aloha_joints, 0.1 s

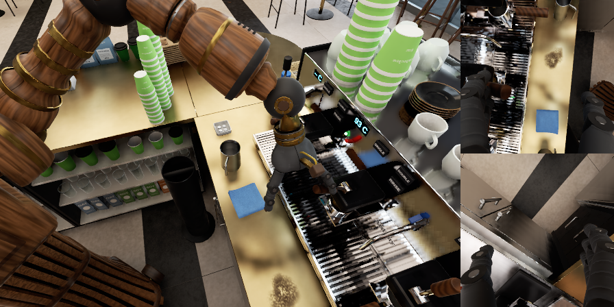R joints 53 0 62 0 -115 -90, 699 -237 1115, 0 0 -100, 0 100 0, 126, tips 0 -75 145, 23 74 147, 0 74 147, -23 74 147. L joints -35 140 83 -16 42 -153, 645 469 1270, 37 -21 -91, -68 -73 -11, 126, tips 0 76 145, 23 -73 147, 0 -76 145, -23 -74 146. Torso joints 908. Camera 646 165 1773, -31 53 -79, 88 47 -3
[-0.610, 2.435, 1.442, -0.280, 0.730, -2.677, 1.00, 0.000, 0.076, 0.145, 0.023, -0.073, 0.147, 0.000, -0.076, 0.145, -0.023, -0.074, 0.146, 0.931, 0.000, 1.076, 0.000, -2.008, -1.571, 1.00, 0.000, -0.075, 0.145, 0.023, 0.074, 0.147, 0.000, 0.074, 0.147, -0.023, 0.074, 0.147, 0.908]

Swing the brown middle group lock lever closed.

[-0.624, 2.432, 1.457, -0.274, 0.714, -2.685, 0.94, 0.000, 0.076, 0.145, 0.023, -0.074, 0.147, 0.000, -0.070, 0.148, -0.023, -0.073, 0.147, 0.931, -0.001, 1.077, -0.001, -2.008, -1.571, 1.00, 0.000, -0.075, 0.145, 0.023, 0.074, 0.147, 0.000, 0.074, 0.147, -0.023, 0.074, 0.147, 0.908]
